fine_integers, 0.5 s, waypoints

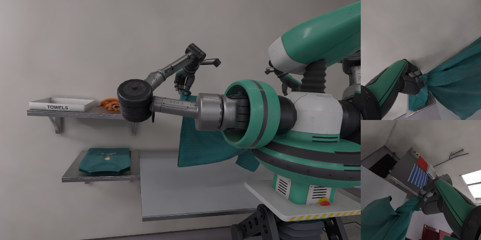R 421 -298 1310, -21 7 -97, -11 -99 -5, 0, tips 16 47 121, 22 60 125, 4 58 124, -13 54 122, -27 56 110. L 426 276 1308, 28 0 -96, -96 1 -28, 1, tips 16 -44 122, 18 -61 126, 3 -59 125, -12 -54 122, -28 -55 109. Base. Camera -476 514 1354, 95 -24 -19, -22 -97 9
42137,-29800,131006,-30576,1667,3341,0,1611,4690,12077,2240,5963,12522,389,5795,12441,-1254,5418,12160,-2728,5605,10957,42560,27577,130842,-20529,20820,-2977,90,1604,-4440,12181,1825,-6143,12598,313,-5918,12488,-1234,-5431,12210,-2789,-5548,10945,0,0,0

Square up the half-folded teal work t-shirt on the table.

42710,-29769,126182,-30620,1586,3227,16,1946,6831,10878,1992,4296,11889,443,5036,12100,-1255,5413,12162,-2723,5602,10958,43193,27600,125945,-20546,20817,-2939,0,1950,-6918,10862,1944,-4060,11801,421,-5090,12085,-1231,-5402,12197,-2788,-5542,10946,-2,0,0
